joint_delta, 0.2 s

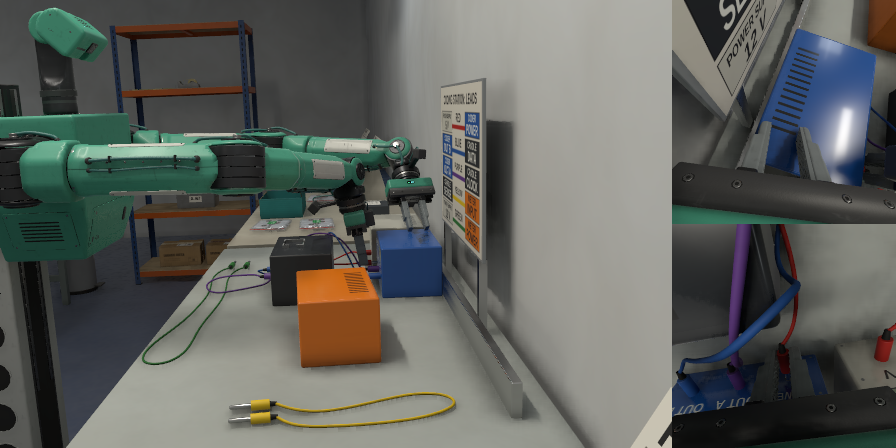R joints 89 1 -99 62 -95 78 -118, 702 74 850, 17 0 -99, 0 100 0, 13. L joints 88 17 -91 40 -53 66 -65, 834 84 926, 12 -65 -75, -98 -18 0, 29. Torso joints 555. Base. Camera 677 -1394 1210, -2 98 -18, 100 2 -4

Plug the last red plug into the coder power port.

R498489502468502497478487 L492493493493494502498501 T499 B500500500
